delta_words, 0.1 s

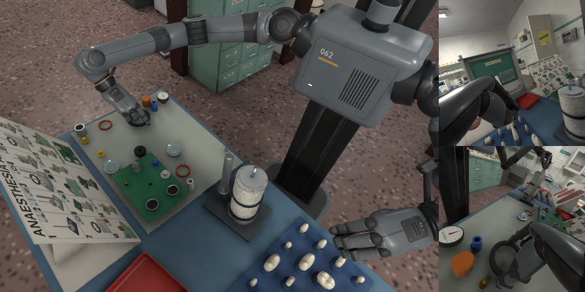R -231 692 678, 16 97 18, 70 2 -71, 51, tips 17 0 125, 28 91 128, 6 45 63, -14 43 56. L 260 487 202, -55 82 15, 77 44 46, 0, tips 16 -38 123, 24 -49 124, 6 -50 124, -13 -51 121. Base. Camera 723, 6 77 63, 100 -7 0

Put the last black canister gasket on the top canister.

R up 20 tipaway 0 close 15t500505501i500501500m500500500r500500500 L right 0t500497499i500498500m500500499r499499500 B500500500
